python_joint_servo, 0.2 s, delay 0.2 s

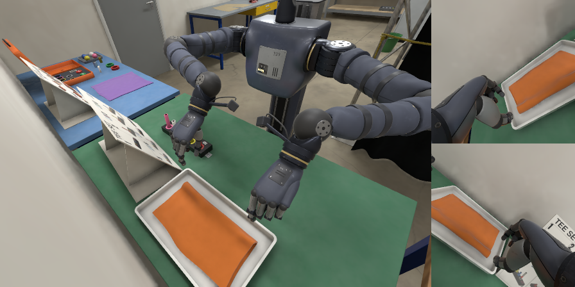R joints 97 9 -95 83 -127 72 -104, 636 63 965, 15 2 -99, 98 10 15, 25, tips 15 19 124, 15 74 125, 6 43 74, -10 40 66, -21 39 59. L joints 89 61 -84 99 59 -59 45, 637 320 965, 16 0 -99, -99 0 -16, 25, tips 15 -19 125, 15 -74 125, 6 -44 74, -10 -40 66, -21 -39 59. Torso joints 620. Base. Camera 856 422 1401, -49 -54 -68, -69 72 -6
right.servo_j([1.686, 0.158, -1.659, 1.445, -2.216, 1.251, -1.806])
right.gripper.move(0.025)
right.move_thumb(0.015, 0.019, 0.124)
right.move_index(0.015, 0.074, 0.125)
right.move_middle(0.006, 0.043, 0.074)
right.move_ring(-0.010, 0.040, 0.066)
right.move_little(-0.021, 0.039, 0.059)
left.servo_j([1.546, 1.073, -1.474, 1.724, 1.034, -1.027, 0.789])
left.gripper.move(0.025)
left.move_thumb(0.015, -0.019, 0.125)
left.move_index(0.015, -0.074, 0.125)
left.move_middle(0.006, -0.044, 0.074)
left.move_ring(-0.010, -0.040, 0.066)
left.move_little(-0.021, -0.039, 0.059)
torso.move(0.620)
base.move(0.000, 0.000, 0.000)

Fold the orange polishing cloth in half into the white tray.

right.servo_j([1.749, 0.188, -1.624, 1.590, -2.171, 1.358, -1.745])
right.move_little(-0.022, 0.039, 0.059)
left.servo_j([1.586, 1.161, -1.425, 1.869, 1.078, -1.126, 0.803])
